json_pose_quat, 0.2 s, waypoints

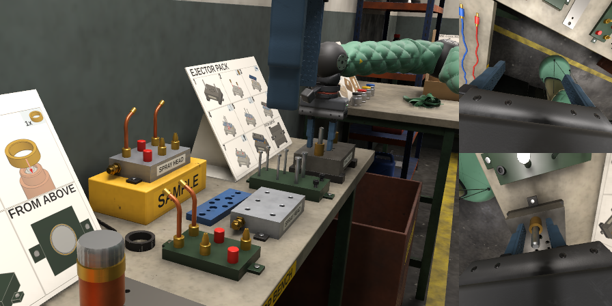R 547 -358 89, 0 0 -100, 98 -17 0, 40. L 515 452 351, 0 0 -100, 0 -100 0, 110. Camera 465 835 403, 25 -93 -28, -96 -27 4
{"right": {"position": [0.547, -0.358, 0.089], "rotation": [0.001, 0.766, 0.642, 0.000], "gripper": 0.040}, "left": {"position": [0.515, 0.452, 0.351], "rotation": [0.000, -1.000, 0.000, 0.001], "gripper": 0.110}}

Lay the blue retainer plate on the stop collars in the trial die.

{"right": {"position": [0.547, -0.358, 0.111]}}
